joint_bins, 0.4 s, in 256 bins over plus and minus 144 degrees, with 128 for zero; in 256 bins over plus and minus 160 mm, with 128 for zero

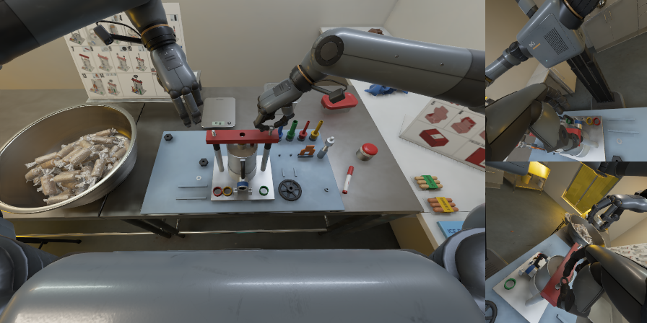R joints 73 74 -66 121 119 -59 -42, 467 -84 275, 0 0 -100, -13 99 0, 6, tips 18 29 108, 25 59 109, 6 44 65, -13 42 58. L joints 83 70 -63 106 140 -96 -86, 449 140 351, 0 -2 -100, 83 56 -1, 51, tips 16 -13 124, 27 -80 125, 6 -81 125, -13 -40 67. Torso joints 775. Base. Head 0 58. Camera 119 -1 655, 52 0 -85, -1 -100 0

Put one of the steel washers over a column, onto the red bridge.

128 128 128 128 127 128 128 0 128 128 128 128 128 128 128 128 128 128 128 128 128 128 128 128 128 128 128 134 128 128 128 128 128 128 128 128 128 128 128 128 128 128 128 128 128 128
